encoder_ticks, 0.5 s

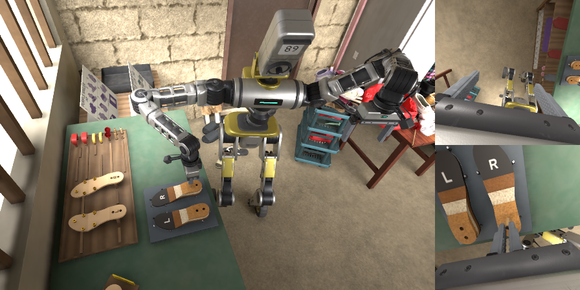R joints 83 81 -91 127 -96 84 121, 329 -319 884, 0 0 -100, -96 -26 0, 7. L joints 155 33 -131 80 139 -103 33, 412 231 1230, 0 0 -100, 0 -100 0, 110. Torso joints 377. Base. Camera 983 -289 1787, -69 7 -72, 4 100 6
2992,2967,1015,3494,958,3008,3429,7,3808,2421,561,2953,3626,875,2423,110,377,0,0,2048

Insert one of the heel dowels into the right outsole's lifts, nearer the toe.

2980,2964,1008,3490,945,2994,3430,0,3808,2420,561,2953,3626,874,2422,110,377,0,0,2048
